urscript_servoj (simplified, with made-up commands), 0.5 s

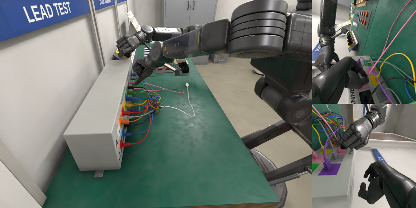R joints 79 37 -65 63 137 -35 -120, 730 -151 184, 83 31 -47, -13 92 38, 6, tips 17 32 106, 18 62 108, 6 43 74, -10 40 66, -21 39 59. L joints 110 13 -119 78 91 -18 -31, 637 -57 97, 63 0 -77, 1 100 0, 0, tips 16 -39 125, 17 -50 125, 7 -44 67, -9 -40 59, -21 -40 54. Torso joints 222. Base. Camera 572 623 431, -2 -83 -56, -100 4 -2
right: servoj([1.3785, 0.6463, -1.1373, 1.1047, 2.3877, -0.6083, -2.0995])
right: rq_move(238)
right: set_thumb([0.017, 0.032, 0.106])
right: set_index([0.018, 0.062, 0.108])
right: set_middle([0.006, 0.043, 0.074])
right: set_ring([-0.010, 0.040, 0.066])
right: set_little([-0.021, 0.039, 0.059])
left: servoj([1.9157, 0.2266, -2.0755, 1.3563, 1.5828, -0.3097, -0.5420])
left: rq_move(255)
left: set_thumb([0.016, -0.039, 0.125])
left: set_index([0.017, -0.050, 0.125])
left: set_middle([0.007, -0.044, 0.067])
left: set_ring([-0.009, -0.040, 0.059])
left: set_little([-0.021, -0.040, 0.054])
set_torso([0.222])
set_base([0.000, 0.000, 0.0000])

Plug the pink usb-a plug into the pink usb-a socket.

right: servoj([1.3784, 0.6430, -1.1360, 1.0978, 2.3888, -0.6117, -2.1025])
right: rq_move(239)
right: set_thumb([0.017, 0.031, 0.107])
right: set_middle([0.006, 0.043, 0.073])
left: servoj([1.9026, 0.2227, -2.0603, 1.3251, 1.6066, -0.3200, -0.5856])
left: set_thumb([0.018, -0.062, 0.115])
left: set_index([0.021, -0.029, 0.116])
left: set_middle([0.007, -0.045, 0.063])
left: set_ring([-0.010, -0.041, 0.057])
left: set_little([-0.021, -0.042, 0.051])
set_base([0.000, 0.000, 0.0003])
